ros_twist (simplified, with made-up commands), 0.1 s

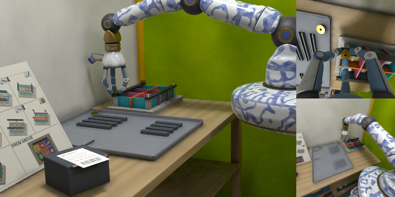R 690 33 882, -1 1 -100, -37 -93 0, 22, tips 0 -19 146, 16 9 147, -17 9 147. Base. Camera -255 1605 1286, 44 -86 -24, -89 -45 -4

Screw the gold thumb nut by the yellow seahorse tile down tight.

twist: {linear: {x: 0.006, y: 0.001, z: -0.004}, angular: {x: -0.02, y: 0.01, z: -1.98}}
gripper: {position: 0.007}
thumb: {thumb_x: 0.000, thumb_y: 0.000, thumb_z: 0.000}
index: {index_x: 0.000, index_y: 0.000, index_z: 0.000}
middle: {middle_x: 0.000, middle_y: 0.000, middle_z: 0.000}
cmd_vel: {linear: {x: 0.000, y: 0.000}, angular: {z: 0.00}}
